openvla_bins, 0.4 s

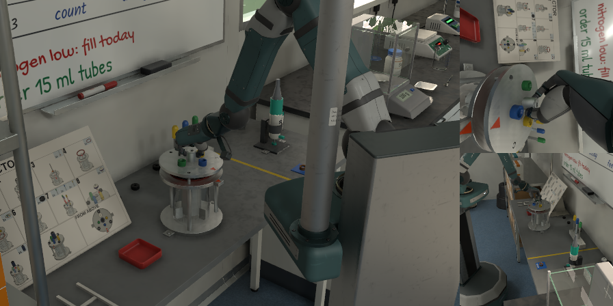R -105 0 1642, -1 46 89, -99 -13 6, 10, tips 15 29 124, 17 64 125, 6 45 63. Base. Camera 956, 2 -89 -45

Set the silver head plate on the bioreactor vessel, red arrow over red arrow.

127 139 133 129 126 123 0 128 128 128 128 128 128 128 128 128 128 128 128
